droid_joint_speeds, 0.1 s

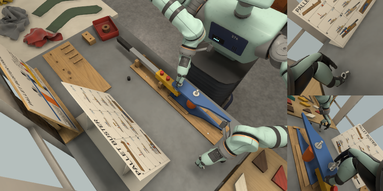R joints 137 56 -96 124 -120 73 -117, 462 -16 987, 0 -1 -100, 94 35 0, 31, tips 12 10 104, 12 71 105, 5 37 62. L joints 76 68 -49 94 92 -75 46, 643 251 894, 0 0 -100, -95 32 0, 18, tips 13 -18 104, 13 -61 105, 5 -37 63. Torso joints 142. Base. Camera 898 192 1669, -35 -35 -87, -69 73 -1

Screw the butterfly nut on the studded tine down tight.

[-0.01, 0.01, 0.00, -0.06, 0.02, -0.02, -0.06, 0.92, 0.002, 0.092, -0.020, 0.009, -0.090, -0.020, 0.000, 0.000, -0.010, 0.00, 0.00, 0.00, 0.00, 0.00, 0.00, 0.00, 0.78, 0.000, 0.000, 0.000, 0.000, 0.000, 0.000, 0.000, 0.000, 0.000, 0.000, 0.000, 0.000, 0.00]
